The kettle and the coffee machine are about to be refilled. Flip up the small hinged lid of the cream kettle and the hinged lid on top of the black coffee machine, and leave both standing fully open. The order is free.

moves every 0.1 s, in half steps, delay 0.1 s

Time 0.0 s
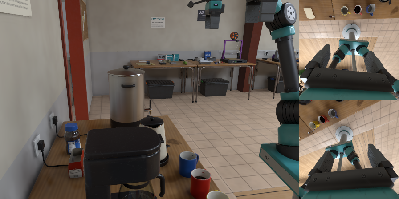C517 R574501533500600500503500600094 L585495437500600500504500600094

hold
R490514498500506500500 L491514507500500504500
R474534495500516500500 L477538521501500509500
R458552493500524500500 L462560533501502513500
R450562492500528500500 L456572539502502518500
R448568491500530500500 L452576542501502520500
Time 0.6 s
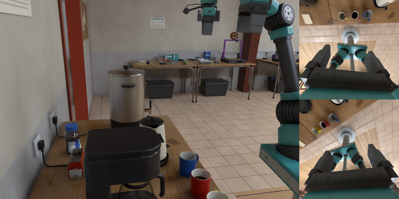C517 R565513531501600500522499598094 L576509444488599501505499600094

R444572490500532500500 L452580544501502522500
R446570491500532500500 L452580544501502522500
R444570490499532502500 L449580545501502520500
R446568491499532502500 L449578545503502520500
R446568491500530500500 L452578544503502520500
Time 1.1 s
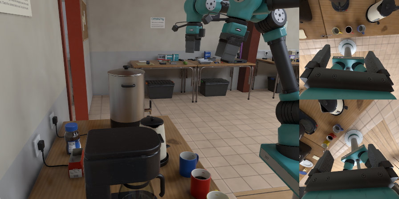C517 R551531529500600500548500588094 L564528455472596502506499600094

R446570491500530500500 L451580546501502522500
R444572490500532500460 L451580546501500522500
R444570490499532502460 L451580546503502520500
R446570491499532502460 L452578544503502520500
R446568491500532500462 L452578544501502522500
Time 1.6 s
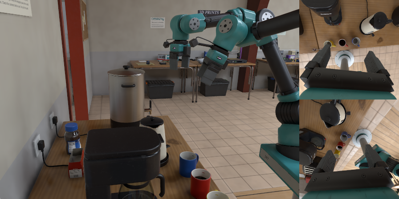C517 R536550526500600500572500570073 L551550468455589504508499600094

R444570490500532500500 L449580545501502522500
R446570491500530500500 L449578545503502520500
R446570491500530500500 L450576543503502520500
R443570492501532503500 L449578545501502522500
R446570491501532503500 L451578546501502522500
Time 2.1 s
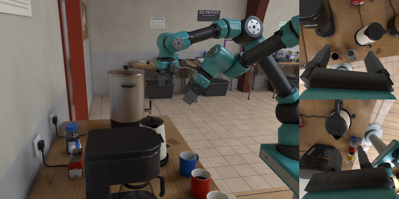C517 R521569524500600500589500545044 L537571480439579506509500600094

R446572491500532500500 L451580546503502520500
R446568491500530500500 L452578544503502520500
R452562493499528502500 L457570542502502518500
R462550492499522502500 L465556532503502516500
R475532497500514500500 L475536521502502511500
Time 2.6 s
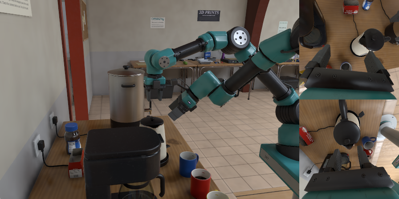C517 R507588521500600500598500518044 L525592491426567508511500599094

R488514498500506500500 L488516508
hold
L500498500
hold
R503520499 L487504500499496508500
R505550498 L469512503499492521500
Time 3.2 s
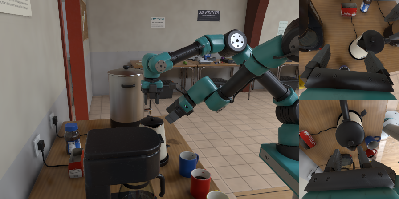C517 R506590521500600500599500517044 L524593492423564507510501599094

R504574500 L459520506500490530500
R504582500500498500500 L457520506501488532500
R503568499 L459522506500488534500
R503542499 L462522505500488534500
R500520500 L468522501500488534500
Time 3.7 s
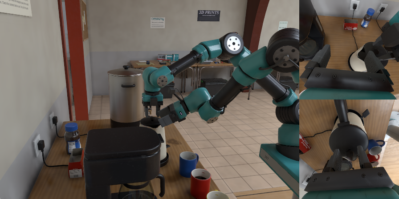C517 R507607521500600500598500518044 L514598494409542499500502600094

R500510500500500500470 L472524500500488534500
R500504500 L477524500498488533500
L481524499499490532500
L488522498499492525500
L496524499500496517500
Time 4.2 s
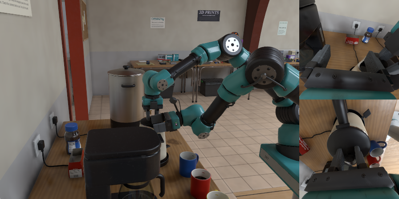C517 R507609521500600500598500518024 L507604494401513489489500599094

L500522500499500508500
L500522500
L500516500
hold
hold
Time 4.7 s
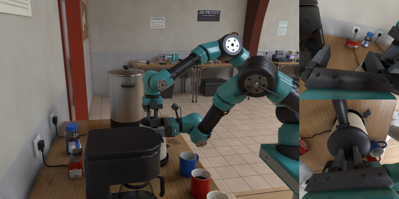C517 R507609521500600500598500518023 L507608493401505488488498599094

L502514501
R501494503496500499500 L502516501
R500488504494500500500 L502518501
R498474510488500498500
R497460518482500497500 L502512501
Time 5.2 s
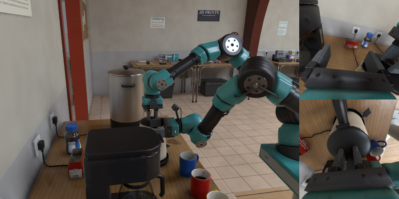C517 R507609521501600497598500517023 L507608494401505489488497599094

R494456528478500496500 L504484500
R494464534478500496500 L511452500495500492500
R493468542475500497500 L524432498505496487500
R491474548474500497500 L536434494512492479500
R491484548476500495500 L542444486516492474500
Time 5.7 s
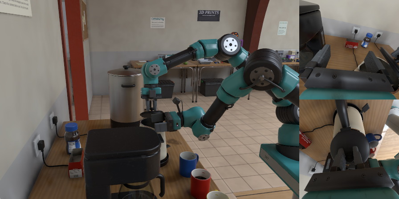C517 R506598529504597475598500518023 L510598493402513487486496599094

R491490548478500496500 L542446473519492473500
R493498542480500497500 L540450461521490473500
R493502536484500498500 L537452452521490473500
R495504526490500498500 L535456440518492475500
R496504516494500498500 L534460432518492475500
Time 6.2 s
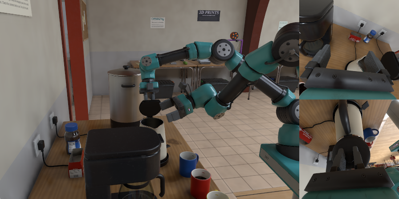C517 R504596540508590457598500518023 L521583483409539484476483596094

L533464423520490475500
R499504504500502500533 L531466417517490477500
L526472414517492478500
L523476415516494480500
L517480425513494483500
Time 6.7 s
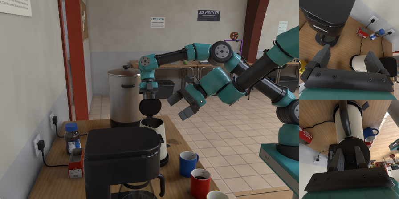C517 R504597542508589455599500517045 L530574459423562487463473589094

L513488443507496488500
L507494469505498493500
L502498490
hold
hold
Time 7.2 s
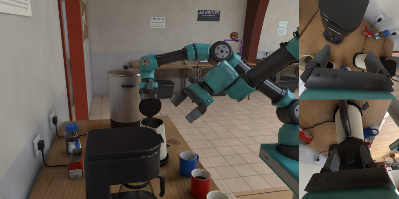C517 R504597541508589455599500517056 L532572451427567488460472587094

R498476512506500500538 L481530493
R496450522514500503500 L462560488
R495432524518500504500 L449574483
R498420523520500503500 L444572484
R498416516520500503500 L442564485
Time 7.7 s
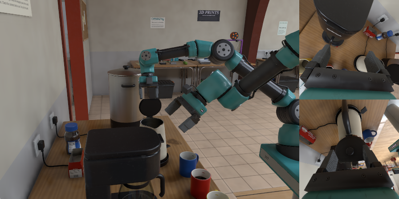C517 R503585546506593465598500517079 L523585448427567488460472587094

R498418512518500503500 L445550488
R499428508514500503500 L457532490
R500444504510500502500 L470516493
R499470502 L482504496
R498492499 L488502498
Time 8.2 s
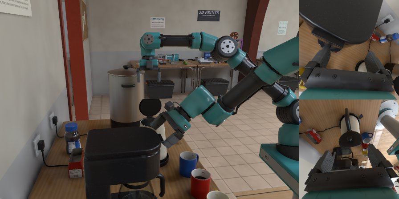C517 R503566548504597478598500517094 L511595445427567488460472587094

R500500500
hold
hold
hold
L500484500
L500470500
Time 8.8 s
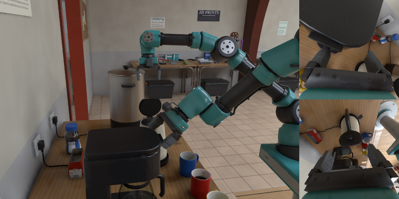C517 R503566548504597478598500517094 L510593445427567488460472587094

L496460500
L488454498
L476444495
L466436494
L462430494
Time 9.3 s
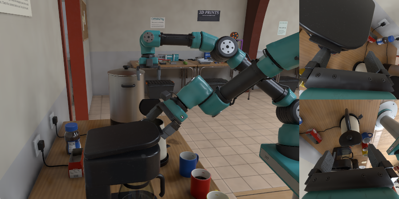C517 R503566548504597478598500517094 L506579445427567488460472587094

L463426495
L459420495499500504500
L452420497497500508500
L442426500498500510500
L435430504498500510500
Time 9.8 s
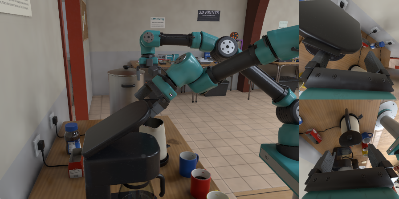C517 R503566548504597478598500517094 L493558444424563487461471587094

L428438503498500512500
L422448503497500514500
L415460500497500514500
L410470501498500512500
L412482495498500512500
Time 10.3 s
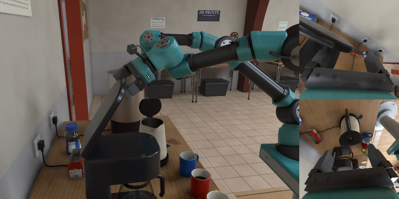C517 R503566548504597478598500517094 L471545444418555486464469588094

L414490490497500514500
L422500486498500512500
L434506488498500510500
L448508491498500510500
L458508493
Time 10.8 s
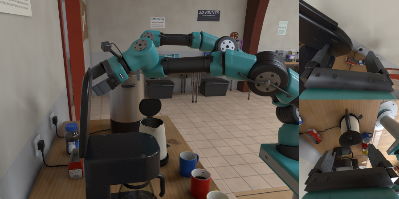C517 R503566548504597478598500517094 L453545442413547486467467589094

L470504495498500506500
L482506497
hold
hold
hold
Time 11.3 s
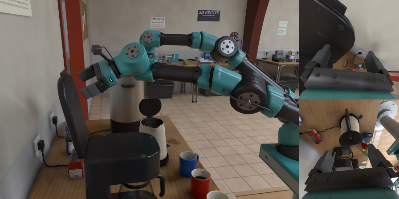C517 R503566548504597478598500517094 L448546441411544485469467589094

hold
L514498503501498498500
L530496507501500496500
L538492506502500494500
L538500506500500494500
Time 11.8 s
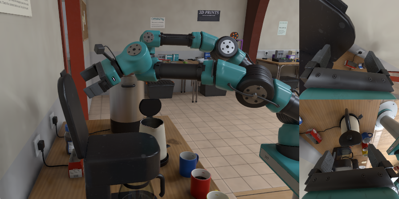C517 R503566548504597478598500517094 L452545442412546485468467589094

L560494511501500492500
L584490514503502486500
L604488519504502484500
L606492518504500482500
L600490518504500484500
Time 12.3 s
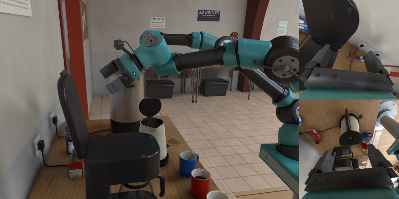C517 R502566548504597478598500517094 L473543446418555486464469588094

L578494514503500486500
L552498509502500490500
L522498504
hold
hold
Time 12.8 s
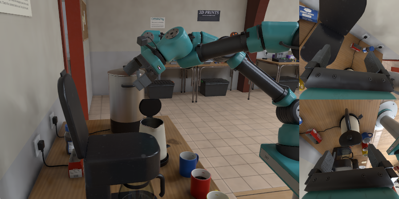C517 R503566548504597478598500517094 L488542448422561487462470588094

hold
hold
hold
hold
hold
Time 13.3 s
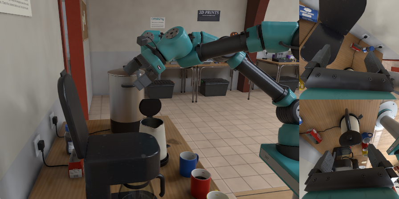C517 R503566548504597478598500517094 L488542448422562487462470588094

hold
hold
hold
hold
hold
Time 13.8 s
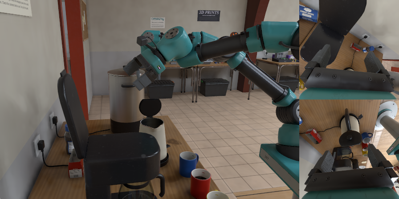C517 R503566548504597478598500517094 L488542448422562487462470588094

done
